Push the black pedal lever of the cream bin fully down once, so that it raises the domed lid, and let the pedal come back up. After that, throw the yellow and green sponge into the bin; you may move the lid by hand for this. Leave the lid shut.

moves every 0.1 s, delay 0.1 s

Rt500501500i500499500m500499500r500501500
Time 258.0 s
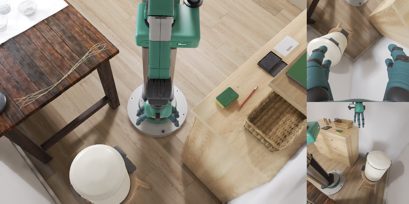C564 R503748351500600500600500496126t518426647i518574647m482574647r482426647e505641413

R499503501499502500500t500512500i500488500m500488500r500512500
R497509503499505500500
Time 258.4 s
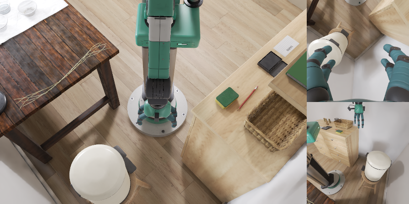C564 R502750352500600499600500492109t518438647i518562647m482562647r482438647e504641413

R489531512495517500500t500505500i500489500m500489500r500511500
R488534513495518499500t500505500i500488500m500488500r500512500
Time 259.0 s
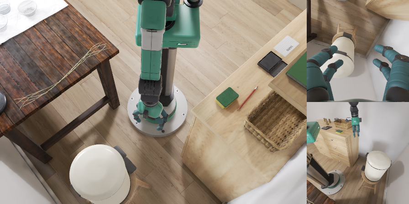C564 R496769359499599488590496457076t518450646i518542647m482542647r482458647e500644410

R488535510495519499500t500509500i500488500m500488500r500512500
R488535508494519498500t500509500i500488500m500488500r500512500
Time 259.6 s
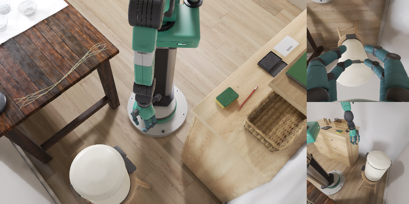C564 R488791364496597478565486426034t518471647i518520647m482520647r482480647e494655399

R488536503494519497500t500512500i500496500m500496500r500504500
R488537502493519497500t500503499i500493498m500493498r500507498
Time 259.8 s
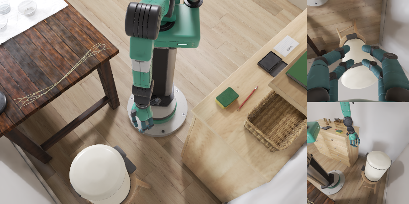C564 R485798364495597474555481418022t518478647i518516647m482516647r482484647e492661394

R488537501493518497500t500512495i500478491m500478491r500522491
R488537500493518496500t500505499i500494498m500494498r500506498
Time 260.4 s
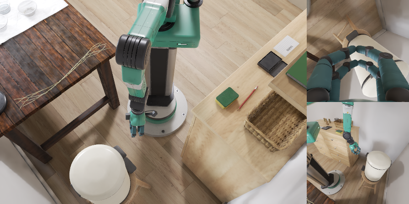C564 R478821364491593464518466408001t518488645i518505643m482507644r482493644e483685383

R488537497493518495500t500499501
R487538497492518495500t500500501i500503501
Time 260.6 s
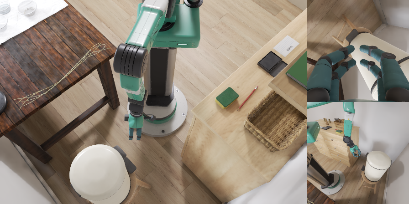C564 R475829363489591461504461408011t518486646i518513646m482513646r482487646e481694381

R487538497492517495500
R488536497493516495500
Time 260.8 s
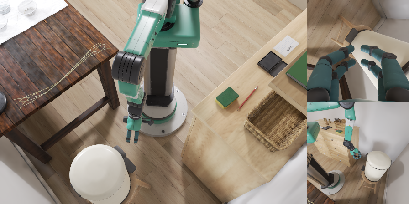C564 R473836362487590457491456411013t518486646i518514646m482514646r482486646e478703380

R491530498494514496500
R493522499495510497500
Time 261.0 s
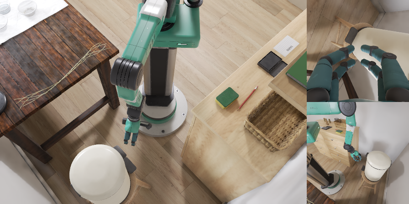C564 R470844361486588455480453414013t518486647i518514646m482514646r482486646e476712379

R496513499497506498500
hold
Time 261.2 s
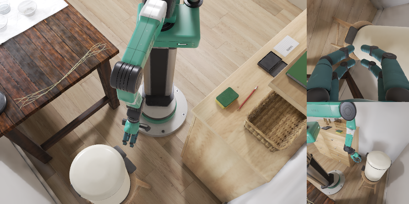C564 R469847361485587453474450417013t518486647i518514646m482514646r482486646e475717379

hold
hold
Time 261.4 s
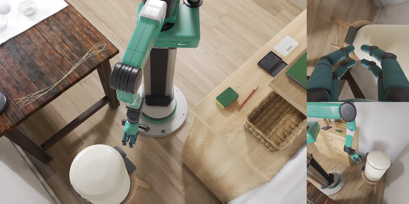C564 R469848361484587453472450418013t518486647i518514646m482514646r482486646e475719379

R500501500
R500505500e500506500
R500513500e500514500
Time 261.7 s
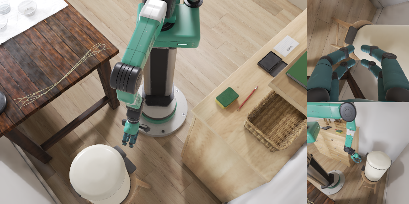C564 R469848361484587453473450418013t518486647i518514646m482514646r482486646e475719379

R500521500e500522500
R500527500e500527500
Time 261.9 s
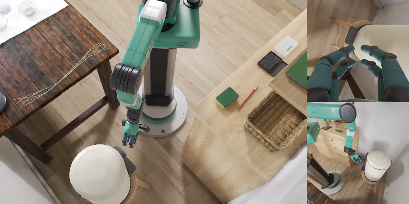C564 R469851361484587453473450418013t518486647i518514646m482514646r482486646e475721379

R500529500e500529500
R500527500e500527500
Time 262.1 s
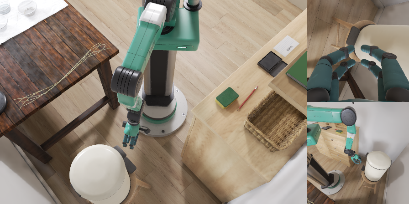C564 R469856361484587453473450418013t518486647i518514646m482514646r482486646e475727379

R500523500e500524500
R500521500e500522500
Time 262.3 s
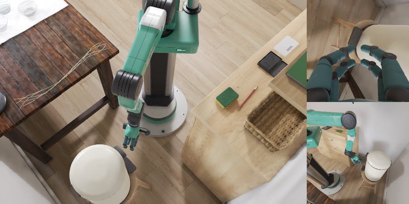C564 R469862361484587453473450418013t518486647i518514646m482514646r482486646e475733379

R500516500e501517499
hold
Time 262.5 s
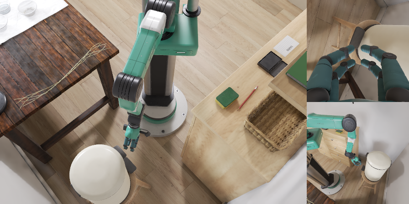C564 R469866361484587453473450418013t518486647i518514646m482514646r482486646e475737379

R500501500
hold
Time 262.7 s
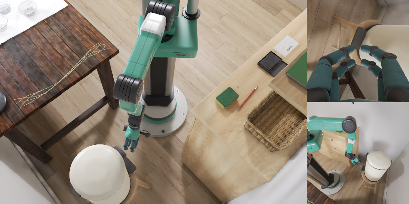C564 R469868361484587453473450418013t518486647i518514646m482514646r482486646e475739379

hold
hold
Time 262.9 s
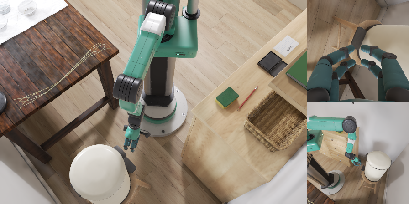C564 R469868361484587453473450418013t518486647i518514646m482514646r482486646e475739379

hold
R499507495t500505500i500495500m500495500r500505500
R499515490
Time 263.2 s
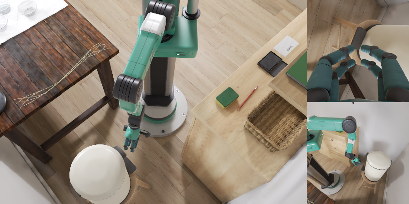C564 R469868361484587453473450418013t518486647i518514646m482514646r482486646e475739379

R498525484500499500500t500505500i500495500m500495500r500505500
R497530480t500505500i500495500m500495500r500505500
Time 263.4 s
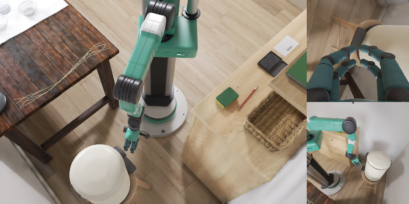C564 R469871359484587453473450418006t518490647i518511647m482511647r482489647e475741379

R497533477500499500500t500505500i500495500m500495500r500505500
R497533477500499500500t500502500i500497500m500498500r500502500
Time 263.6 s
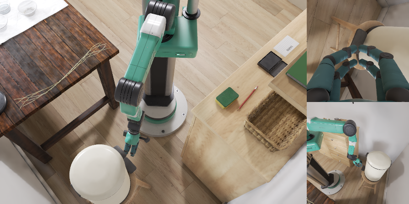C564 R468877355485587453473450417001t518492647i518509647m482508647r482492647e476747379

R497532481t500509496i500488494m500488494r500512494
R498529485t500512494i500482491m500482491r500518491
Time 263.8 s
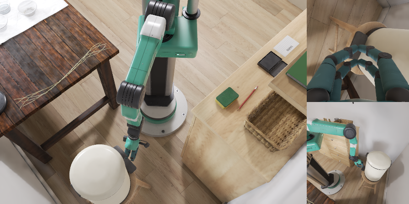C564 R468884350485587453474450417000t518494647i518508647m482507647r482493647e477753380

R499523490t500514493i500480490m500480490r500520490
R499518494t500506497i500491496m500491496r500509496
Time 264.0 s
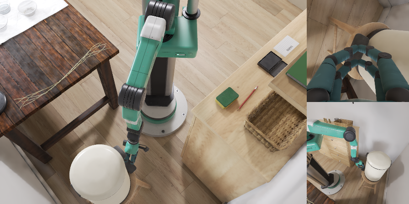C564 R467890347485587453474450417000t518495646i518506646m482506646r482494646e478760381

R499516497t500502498i500496498m500496498r500504498
R500517499500499500500t500501499i500496498m500496498
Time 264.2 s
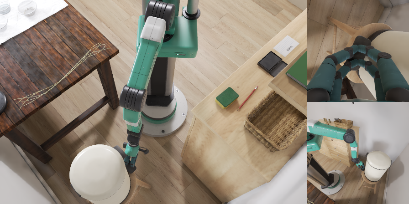C564 R467893345485587452474450417000t518496646i518507647m482506646r482495646e478764382

R500521499t500511495i500479489m500479489r500517491
R500523500t500520488i500463476m500463475r500529480
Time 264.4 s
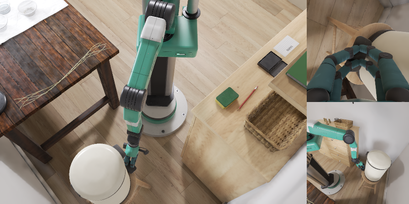C564 R467895345485586452475450417000t518498644i518509647m482509647r482498644e478766382

R500523499t500524484i500456467m500456466r500534474
R500523501r500534474
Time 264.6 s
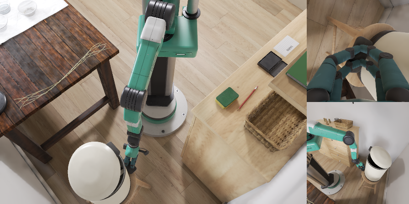C564 R467898345485586452475449417000t518500643i518509647m482508646r482499643e478768383

R500519502t500524483i500456467m500456468r500535474
R501514502501500499500r500534474
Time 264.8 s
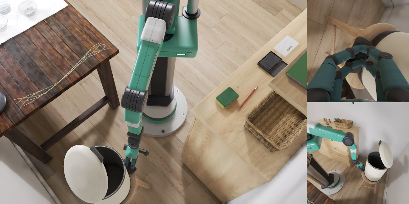C564 R467900345485586451475449418000t518500643i518508646m482508646r482500642e479772384

R501509502t500525483m500456468
hold
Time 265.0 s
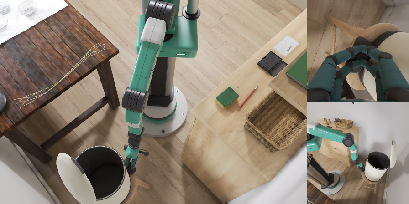C564 R467901345484586451476449418000t518500643i518508647m482508646r482500642e479773384

hold
R500501502
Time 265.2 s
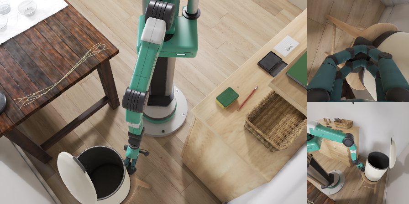C564 R467902345484586451476448418000t518500643i518508647m482508646r482500642e480773384

R500493502
R500483501m500456467
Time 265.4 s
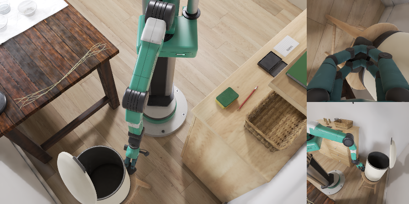C564 R467901345484586451476449418000t518500644i518508647m482509647r482500642e480773384

R501474500499500499500t500524484i500457468m500457468r500533475
R503472501498500500500t500511492i500471481m500471481r500519487
